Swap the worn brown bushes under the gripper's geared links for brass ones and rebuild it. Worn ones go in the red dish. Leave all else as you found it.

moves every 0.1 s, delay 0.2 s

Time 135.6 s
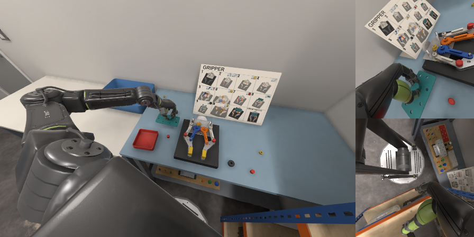C549 R554667195518576437478565573096t515488623i521606624m504606625r487607622l472604602e524592144 L491627363500600500424500435013t515467624i523439625m506439625r490458556l478458551e404564321 E533549

L501519499
L501511500
L501504500
L501501500
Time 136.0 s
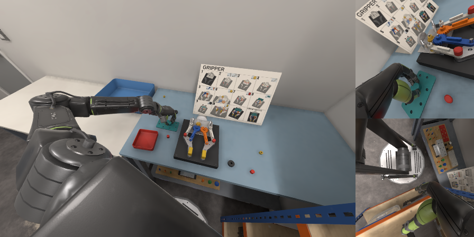C549 R554667195518576437478565573096t515488623i521606624m504606625r487607622l472604602e524592144 L491637363500600500424500435013t515467624i523439625m506439625r490458556l478458551e405568321 E533549

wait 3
L501500500t501485496i499507498m500508497r500499500
Lt500495499i500502499m500503499r500499500
Lt500501500i500499500m500499500r500501500
Lt500503500i500497500m500497500r500501500
Lt500505500i500495500m500495500
Lt500510500i500490500m500491500r500501504l501501504
Lt500507500i500493500l500501503
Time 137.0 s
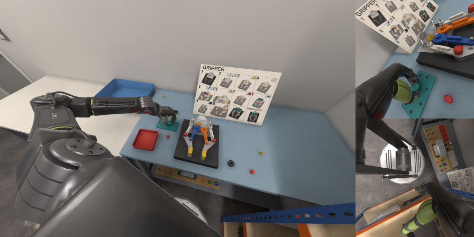C549 R554667195518576437478565573096t515488623i521606624m504606625r487607622l472604602e524592144 L491638363500600500424500435017t515469624i523437625m506437626r490458556l478458551e405568321 E533549

Lm500496500r500501507l501502505
Ll500501503
Lr500500504l500500503
L501498500t501500500l500500503
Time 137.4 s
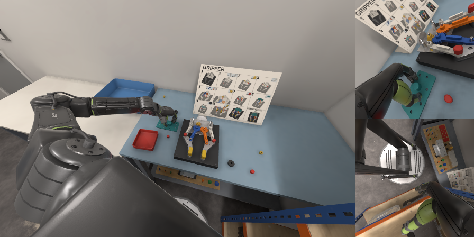C549 R554667195518576437478565573096t515488623i521606624m504606625r487607622l472604602e524592144 L491638363500600500424500435034t514478624i524429625m506428626r491460562l478460555e405568321 E533549

L501492500r500500502l500500502
L502485500
L503475500l501500501
L505467499500499500500t500495500i500505500m500506500
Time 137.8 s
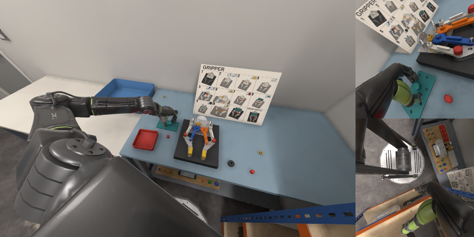C549 R554667195518576437478565573096t515488623i521606624m504606625r487607622l472604602e524592144 L491637363500600500424500435034t515478624i524429625m506428626r491459565l478460559e405568321 E533549

L514461495500497500500e503493505
L526461491500495500500t500496500i500505500e513503512
L539474487499492500500t500497499i500501499m500502499e527519520
L548490484499489501500t501490498i500504499m500505498r499500498l500500498e541531526
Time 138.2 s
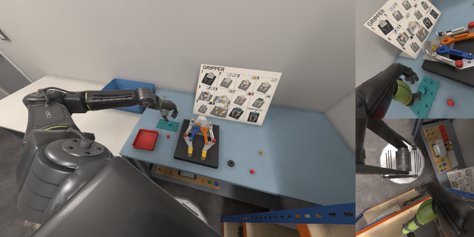C549 R554667195518576437478565573096t515488623i521606624m504606625r487607622l472604602e524592144 L493623362500600500425500433027t515474624i524433625m506433626r491460566l479461559e405564321 E533549

L552498482500489501500t500498500i500501500m500502500r499500500l500501500
L552499481500489500500t500493499i500504500m500504499r500500499l500500499
L548499482500489500500t499504501i500499501m500498501r500500501l500500501
L544499484500490500500
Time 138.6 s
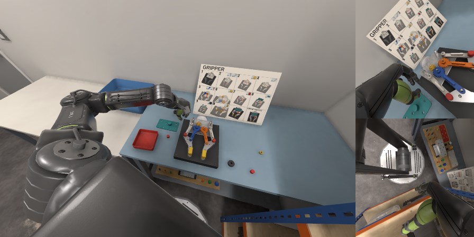C549 R554667195518576437478565573096t515488623i521606624m504606625r487607622l472604602e524592144 L512617355500600500436500423016t516467623i524436625m506437624r490460565l479461558e421575331 E533549

L538501485500492500500
L532504488500493500500i500499500
L522507492500495501500
L514509495500497500500t500501500
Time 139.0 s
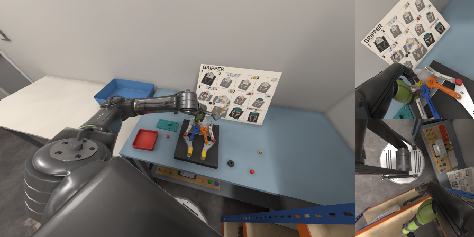C549 R554667195518576437478565573096t515488623i521606624m504606625r487607622l472604602e524592144 L531617348501600499448500415020t515471624i524435626m506435625r490460566l479461559e444586337 E533549

L507507497
L502504499
L500502500
hold
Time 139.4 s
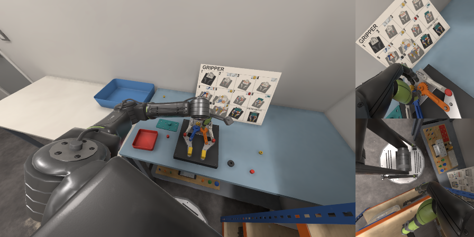C549 R554667195517576437478565573096t515488623i521606624m504606625r487607622l472604602e524592144 L538620346500600499453500412021t515471624i524435625m506435625r490460566l479461559e452589337 E533549

hold
hold
L500506501e499499500
L500513501e497501499
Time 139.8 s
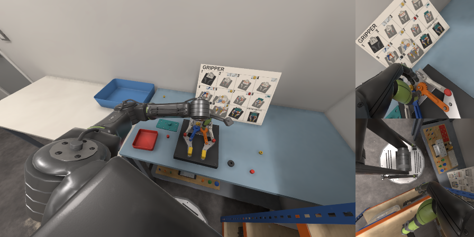C549 R554667195517576437478565573096t515488623i521606624m504606625r487607622l472604602e524592144 L538621346500600499452500412022t515472624i524435625m506435625r490460566l479461559e452590336 E533549

L500512501
L500508500500499500500
L501505500
L501503499t500496500i500505500m500505500
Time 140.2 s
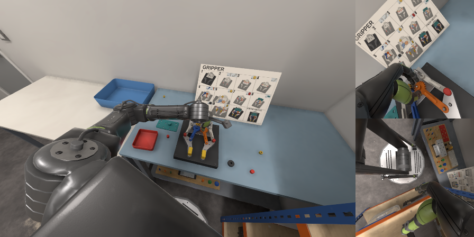C549 R554667195517576437478565573096t515488623i521606624m504606625r487607622l472604602e524592144 L538625346500600499453500412022t515472624i524435625m506435625r490460566l479461559e452590336 E533549

hold
L500500500t500496500i500506500m500505500
Lt500496500i500506500m500505500
Li500506500m500505500
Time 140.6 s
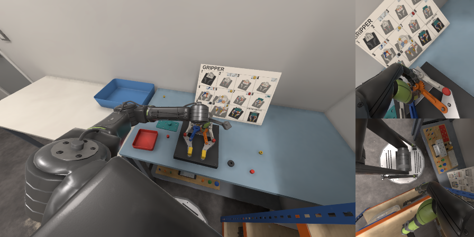C549 R554667195517576437478565573096t515488623i521606624m504606625r487607622l472604602e524592144 L538627346500600499453500412013t515468624i524440626m506440625r490460566l479461559e452591336 E533549

Li500501500m500503500
Lt501496498i499503498m500502498
Lt501490497i499505498m500504497r500500497l500500498
Lt502486495i499507497m500506496l501500497
L500497500m500506497r500500497
